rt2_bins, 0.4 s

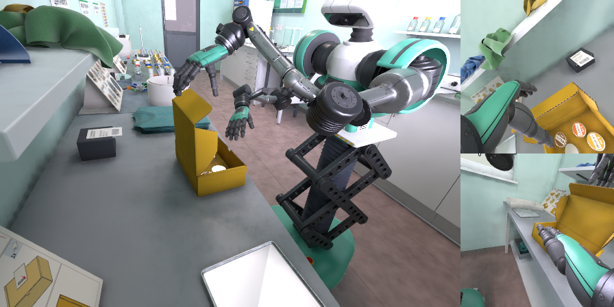R 381 -69 848, -16 48 -86, 65 71 27, 29, tips 56 104 75, 27 143 97, 5 153 102, -18 145 98, -40 123 85. L 601 6 1060, 12 1 -99, -98 -13 -12, 96, tips 15 12 123, 21 -106 124, 4 -106 125, -13 -107 122, -28 -104 102. Base. Camera 733 662 1244, -31 -81 -50, -95 32 7

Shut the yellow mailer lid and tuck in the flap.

0 121 127 102 128 128 128 178 128 128 128 128 128 128 128 128 128 128 128 128 128 128 128 129 117 127 126 147 128 0 128 128 128 128 128 128 128 128 128 128 128 128 128 128 128 128 128 128
